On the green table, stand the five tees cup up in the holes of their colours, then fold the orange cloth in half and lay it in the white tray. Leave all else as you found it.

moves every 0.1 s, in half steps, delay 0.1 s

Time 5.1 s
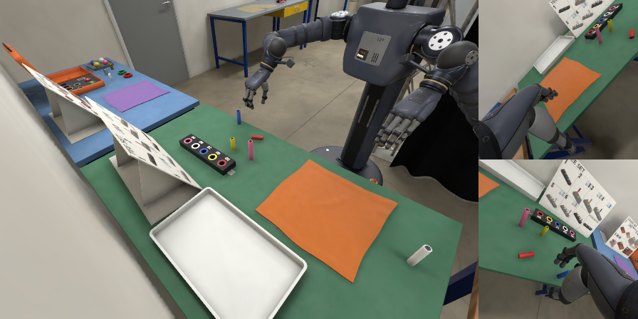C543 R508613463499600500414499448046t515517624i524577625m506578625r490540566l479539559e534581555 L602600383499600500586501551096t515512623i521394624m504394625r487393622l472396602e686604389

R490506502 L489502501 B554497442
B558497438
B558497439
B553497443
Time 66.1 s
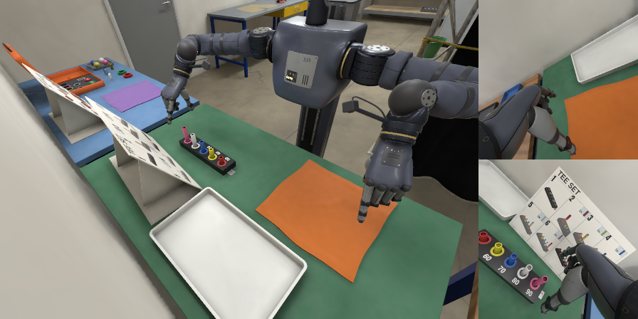C543 R436604433498600497444496417071t515488623i515605623m506543578r490540566l479539560e440572534 L564602329500600500545500589072t515513623i516395624m506456574r490459566l479461559e654566367

hold
R515502490t500513502i500492502 L503504501t500492501i499507501
R532506480t500517502i500489502 L507510500500502500500t500488501i499511501
R549512469500502500500i500488501 L511514498t500487501i500514501
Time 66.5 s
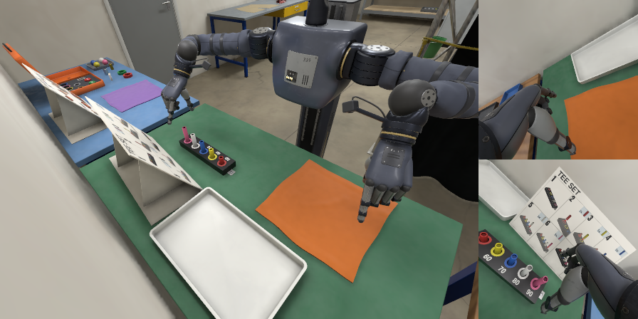C543 R438604432498600496444496417068t515491624i515603624m506544574r490540566l479539560e440572533 L564602329500600500545500589069t515511623i515397624m506456574r490459566l479461559e654566367

R561514462t500509500i500489500e487504442 L512516497500504500500t500488500i500512500
R574518453502504499500t500500499i500498500e483504428 L513518499500506500500t500493501i500506501m500500499
R583518448t500509500i500491501m500500498r500500498l500500498 L514522500500506500500t500497500i500503500m500501500
R586520445502504499500t500500499i500499500m500499500r500500501l501500500 L515524498500506500500t500496500i500505500
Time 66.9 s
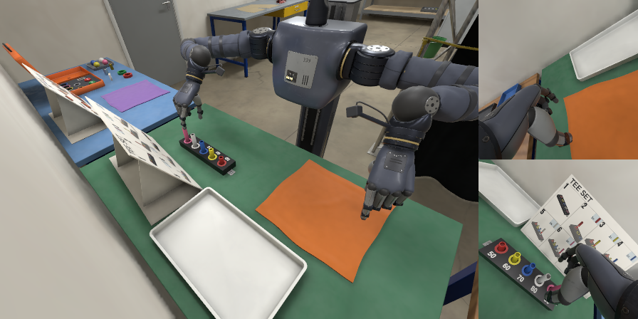C543 R451607424498600497442496418046t515506625i515589626m506544574r490540566l479539560e437573520 L566606328500600500548500588046t515495624i515413625m506456574r490459566l479461559e657567369

R588520444502506499500t500508500i500492500m500500499r500500499l500500499 L517524497501508502500t501488500i501512500m500500498r500500498l500500498
R590520443502506499500t500498500i500502499m500500501r500500501l500500501 L519526497500510500500t500499500i500502500m500499500r500501500l500501500
R590520443500506500500t500503500i500498500 L522530498500512500500i500496500m500500501l500500501
R588520444500506500500t500496500i500502500 L522532498500514500500r500500501
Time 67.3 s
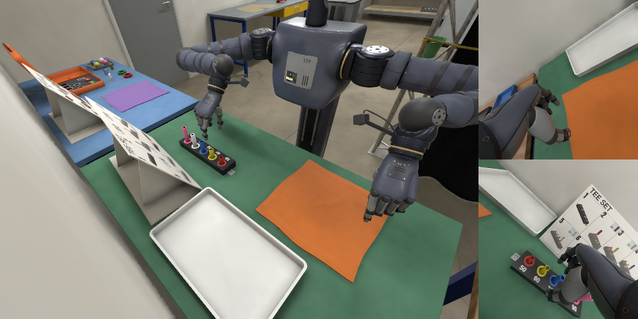C543 R470612411499600498439498421038t515511624i515584626m506544573r490540565l479539559e437576496 L570611328500600500554500584034t516488625i516421626m506456573r490460565l479461558e660568373

R588520444502506499500i500501500 L522534498500514500500
R589520446502506499500t500497500 L522534498500514500500
R589520446500504500500e552488396 L521534499500512500500
R588520444500504500500e558478402 L518532498500510500500
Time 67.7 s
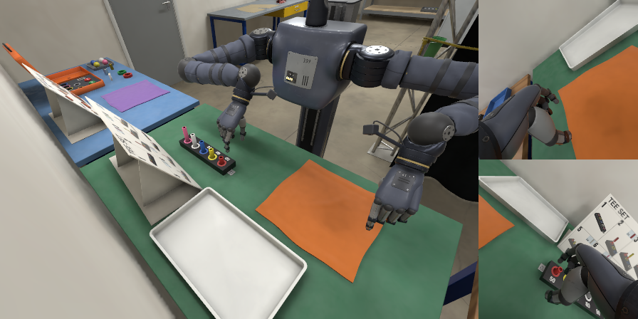C543 R490616399499600499435499424042t515508624i515586626m506544574r490540566l478539559e445579471 L575619327500600500562500578042t515493625i515414626m506457575r490460566l479461560e664567378

R588518444501506497500e563472408 L518530498500510500500
R586520445501506497500 L513528499501508502500
R586520445500504500500 L509526499501506502500
R585522447500504500500 L509524499500504500500e504506502
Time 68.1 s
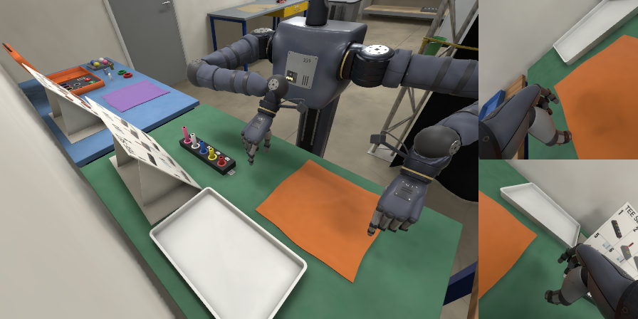C543 R510621387500600500432500427043t515508624i515586626m506544574r490540566l478539560e459574450 L578626327500600500568500573042t515493625i515414626m506457575r490460566l479461560e666566381

R581524451500504500500 L507522500500504500500
R569530459 L504518500
R552534470499502498500 L503518501
R529536482 L498514501
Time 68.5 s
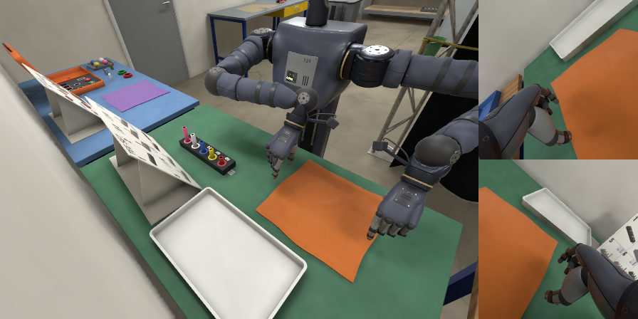C543 R528627376499600501430500428043t515508624i515586626m506544574r490540566l478539560e477577437 L580631327500600500570500571042t515493625i515414626m506457575r490460566l479461560e667567381

R512532493e515532498 L498510501
R502520499e505532504
hold
hold
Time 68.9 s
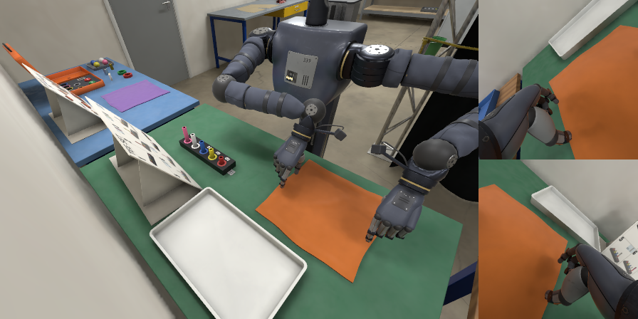C543 R532633373500600500430500429043t515508624i515586626m506544574r490540566l478539560e481583435 L580633327500600500570500571042t515493625i515414626m506457575r490460566l479461560e666566381

hold
R502514499t500504500i500496500 L497514502t500495500i500504500
R501526497 L493526504
R500524500t500504500i500496500 L495524503t500495500i500504500
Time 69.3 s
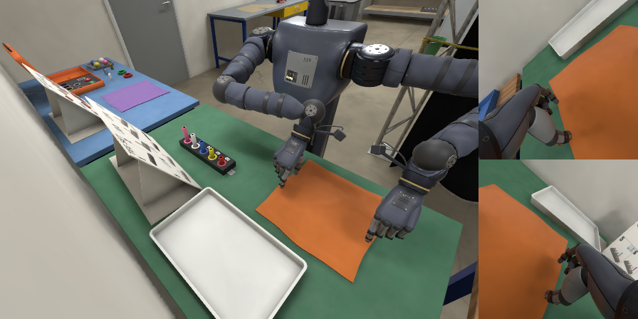C543 R532634373500600500430500429042t515508624i515586626m506544574r490540566l478539560e481583435 L580635327500600500570500571041t515492625i515415626m506457575r490460566l479461560e666566380

R500516500t500504500i500496500 L498518501t500496500i500505500
R500514500i500496500 L501514502
R500512500t500503500i500495500 L501512502t500497500i500505500
R500512500t500504500 Lt500496500
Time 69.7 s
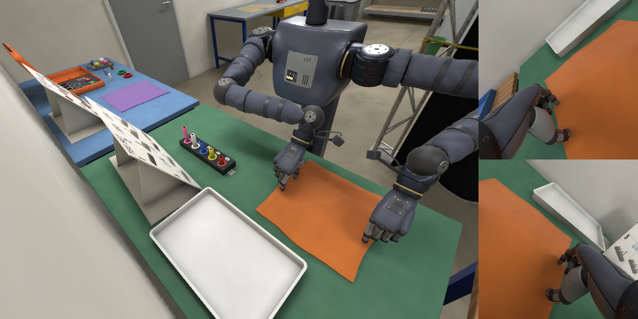C543 R532638373500600500430500429036t515512625i515582626m506544574r490540566l478539560e482585435 L579638327499600500570500571035t515488625i515419626m506457575r490460566l479461560e665566379

Ri500496500
Rt500504500i501500500 Lt501496500
hold
Rt501505500i501500500 Lt501495500
Li501500500
hold
Lt501500500
Rt501506500i501494500 Lt501489499i501512499m500500498r500500499l500500499
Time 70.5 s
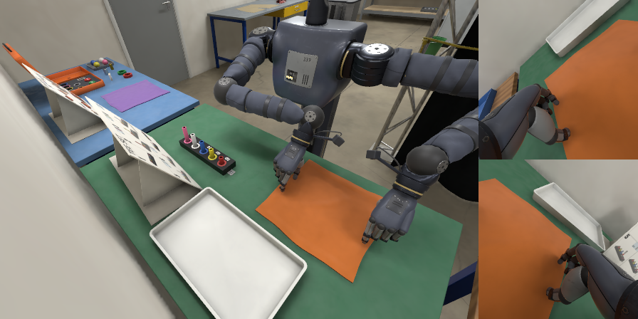C543 R532638373500600500430500429035t515513624i515584625m506544574r490540566l478539560e482585435 L579638327500600500570500571034t515487625i515418626m506457575r490460566l479461560e665567379

Rt501518497i502482498m500500497r500501498l501500498 Lt502478496i502523496m500500497r500500497l501500497
Rt502529494i503471495r500500497 Lt503469493i504532493m500500497
Rt503532492i504469493m500500497r500500497l501500497 Lt503469492i504528492m500500497r500500497l501500497
Rt503527492i503474492m500500497r500500497 Lt502476493i502519494m500500497r500500497l501500497
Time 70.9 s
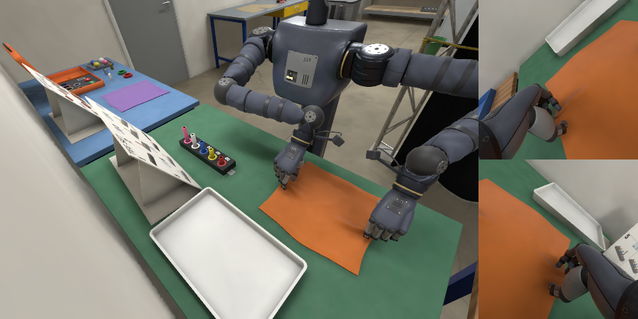C543 R532639373500600500430500429011t516529622i516566624m506544571r490540564l479539558e482585435 L579639328500600500570500571004t516468621i518442621m506457571r490460563l479461557e665567379

Rt502518494i502483494m500500497r500500497l501500497 Lt501483495i501514495m500500497
Rm500500497r500500497 Lt501483495i501514495m500500497r500500497l500500498
Rt501516495i502484495m500500497r500500497l500500498 Lt502482494i502516494m500500497r500499497l500500498
Rt501517494i502482494m500500497r500500497l500500498 Lt502480493i503518493m500500497l500500498
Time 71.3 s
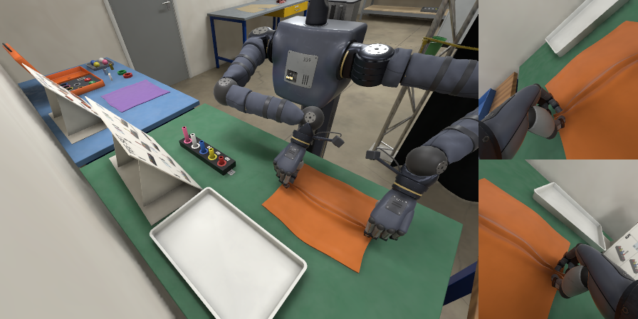C543 R532639373500600500430500429000t517539621i517559622m506544568r490540560l480539555e482585435 L579639328499600500570500571000t516463621i517443622m506457568r490460560l479461554e665567379

Rt501518493i502481493m500500497l500501498 Lt502480492i503519492m500500497r500499498l500499498
Rt502520492i504479491m500500497r500501498 Lt502479491i502520491m500500497r500499498
Rt502521492m500501498l500501499 Lm500499498l500499499
Ri504479491l500501499 Li494517492r500499499l500499499
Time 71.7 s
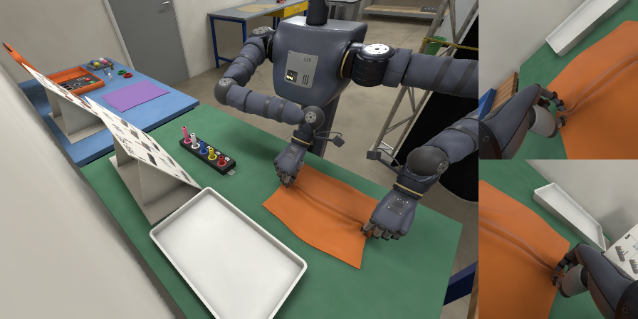C543 R532639373500600499430500429000t516539621i516558623m506544564r491540557l479540552e482585435 L579639327499600500570500571000t518463622i524445623m506457564r490459557l479460552e665566379

Rt502522491i504478491m500501499r499501499 Li497518491m500499499
Ri504477490l500501499 Li498519491r500499499l500499499
Rr499501499 Lt503478491i501521491r499499499
Rt501523490i503476489r500502499 Lt505477491i504521491
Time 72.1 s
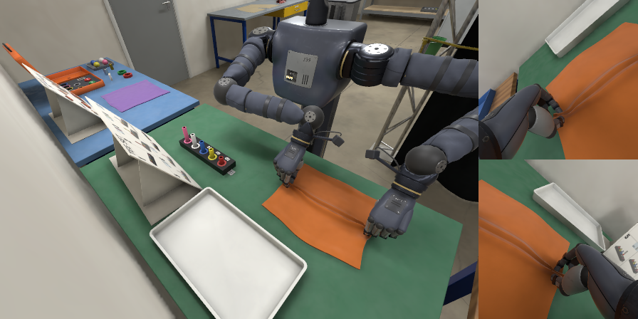C543 R532639373500600499430500429000t517539622i518558624m506545563r490541557l478541551e482585435 L579639328499600500570500571000t514462622i517444623m506455563r490458556l478458551e665567379

R499502498t500519492i501480491 L504502495t504480493i503518493
R499488498t500516494i501483493 L502490496t503482494i502515494
R499470498t501515495i503484494 L501472497t503484495i502514495e507504507
R502450499t501513495i503486495 L498450501i502513495e509506511
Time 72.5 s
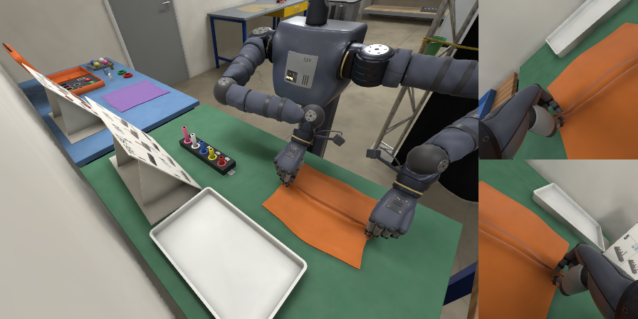C543 R532637373500600500430500429000t516539623i516558624m506545562r490543556l478542551e482585435 L579637327500600501570500571000t513463623i516445624m506455562r489457556l478458551e665567379

R503434501t501512495 L498434504t503485495r500499500
R500422500t501512496e496436493 L499422503t503486495i502513495
R499414498t500511496i501487496e497414492 L501414502i502512496
R500410500e501400497 L500410500t503487496
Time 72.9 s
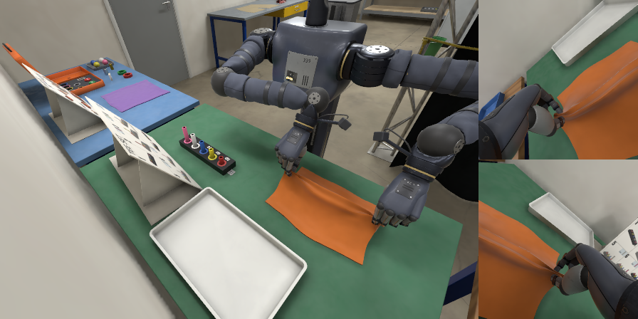C543 R532622372500600500430500429000t517539623i517559624m506545562r490543556l478542551e481575434 L579622328500600500570500571000t513463623i516444624m506455562r490457556l478458551e667567382

R501414502t500511496i501488496e504404502 L500414500e497496495
R500424500e506418506 L498424501
R500438500e506428510 L498438501
R499448498e507432512 L499448498
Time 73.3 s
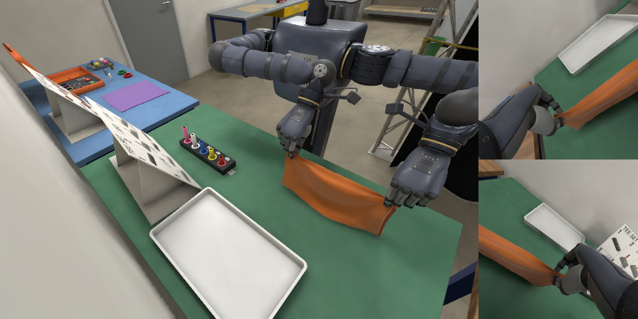C543 R533604372500600500430500429000t516539623i516558625m506545562r490543556l478542551e482555434 L579603328499600500570500571000t513463624i516445625m506455562r490457556l478458551e667568381

R500466500e506452510 L500466500
R498482501 L500484500
R498496501 L500496500
hold
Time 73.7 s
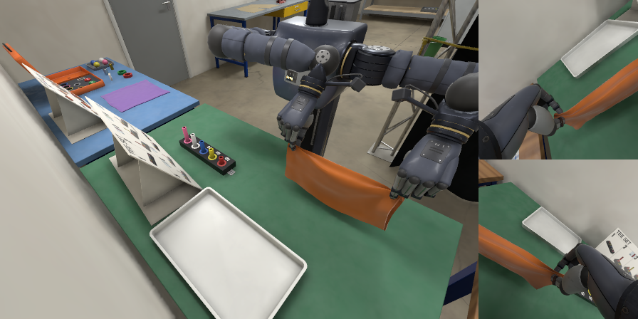C543 R532597372500600500430500429000t516539623i516558625m506545562r490543556l478542551e483545436 L579597328500600500570500571000t513463624i516445625m506455562r490457556l478458551e666568380

hold
hold
hold
hold
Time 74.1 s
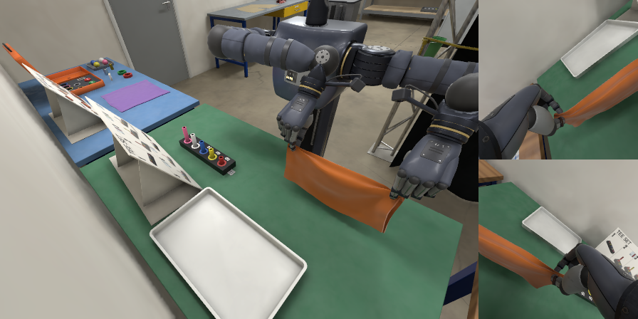C543 R532597372500600500430500429000t516539623i516558625m506545562r490543556l478542551e483545436 L579597328500600500570500571000t513463624i516445625m506455562r490457556l478458551e666568380

hold
hold
hold
hold
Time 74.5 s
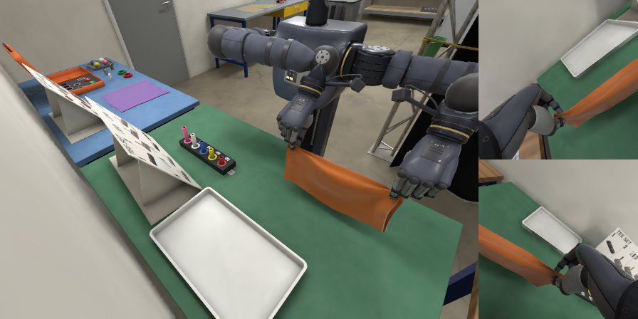C543 R532598372500600500430500429000t516539623i516558625m506545562r490543556l478542551e483545436 L579597328500600500570500571000t513463624i516445625m506455562r490457556l478458551e666568380

R497498499 L497500499
R486498492498500501500 L484498494498500501500
R470496486497500502500 L470496486
R455494481498500504500 L457494480497500502500
